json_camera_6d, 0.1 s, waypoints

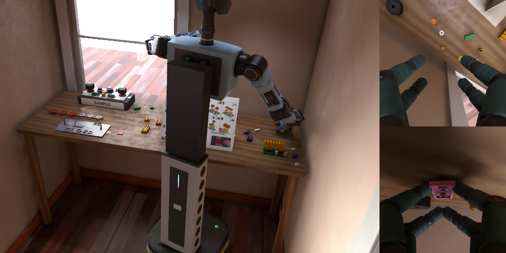R 564 10 2175, -17 29 94, -98 6 -20, 25, tips 19 -21 129, 19 21 130, -19 6 125, -19 -5 125. L 78 -344 2144, -5 86 51, -92 16 -37, 47, tips 19 31 131, 19 -32 131, -19 -31 131, -19 31 131. Base. Camera 1904, 5 -86 -50
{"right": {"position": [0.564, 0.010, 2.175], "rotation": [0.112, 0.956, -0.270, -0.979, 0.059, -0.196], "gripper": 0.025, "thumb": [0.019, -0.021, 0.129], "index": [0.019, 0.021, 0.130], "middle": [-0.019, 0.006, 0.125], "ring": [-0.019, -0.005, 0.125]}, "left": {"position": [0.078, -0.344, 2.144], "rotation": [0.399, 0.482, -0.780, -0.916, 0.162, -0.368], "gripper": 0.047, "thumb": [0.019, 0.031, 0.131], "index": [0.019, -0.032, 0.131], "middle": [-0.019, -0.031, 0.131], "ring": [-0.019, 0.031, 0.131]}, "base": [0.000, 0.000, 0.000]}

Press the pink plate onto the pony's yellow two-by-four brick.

{"right": {"position": [0.565, 0.011, 2.175], "rotation": [0.116, 0.952, -0.284, -0.979, 0.062, -0.194], "gripper": 0.010, "thumb": [0.019, -0.009, 0.127], "index": [0.019, 0.001, 0.123], "middle": [-0.019, 0.004, 0.124], "ring": [-0.019, -0.003, 0.125]}, "left": {"position": [0.078, -0.345, 2.144], "rotation": [0.399, 0.482, -0.780, -0.916, 0.161, -0.368], "gripper": 0.048, "thumb": [0.019, 0.031, 0.131], "index": [0.019, -0.032, 0.131], "middle": [-0.019, -0.031, 0.131], "ring": [-0.019, 0.031, 0.131]}, "base": [0.000, 0.000, 0.000]}
